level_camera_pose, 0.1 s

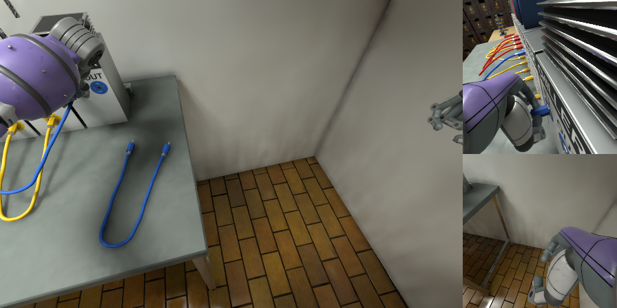R 403 309 282, -42 87 -26, -17 20 96, 16, tips 17 25 107, 17 68 108, 6 43 74, -10 40 66. L -419 376 488, -10 92 38, 97 -1 26, 1, tips 14 -38 105, 18 -62 109, 7 -45 62, -10 -44 56. Base. Head 0 52. Camera 500, 0 79 62, 100 0 0
R601577320458587474483520596016t500500500i500500500m500500500r500500500 L395594372490592538597499526001t500500500i500500500m500500500r500500500 B500500500 E500500

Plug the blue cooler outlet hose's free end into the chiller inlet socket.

R601577320458587474483520596015 L395594371490592538597500526000t507478484i507531478 E501500
